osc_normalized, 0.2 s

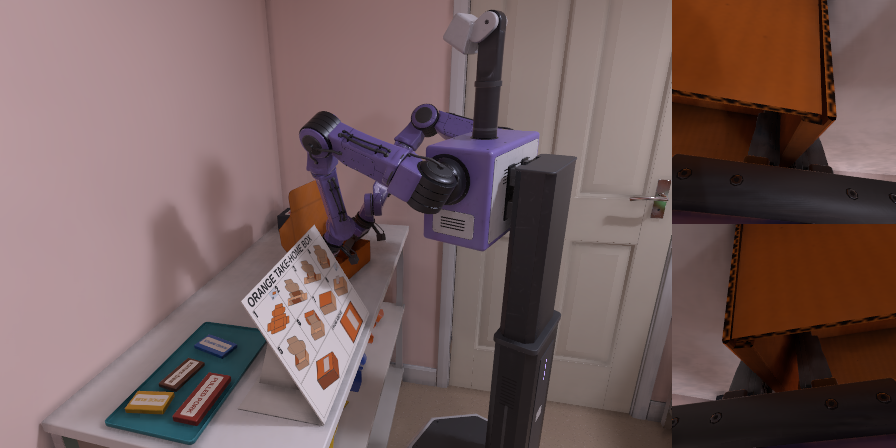R 542 -27 40, 49 8 -87, -19 98 -1, 25. L 506 195 36, 50 9 -86, -18 98 0, 13. Base. Camera -402 1103 671, 62 -70 -34, -76 -65 -4

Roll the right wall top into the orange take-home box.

[0.003, -0.026, 0.003, -0.079, -0.014, -0.003, 0.66, 0.000, 0.000, 0.000, 0.000, 0.000, 0.000, 1.00, 0.000, 0.000, 0.000]
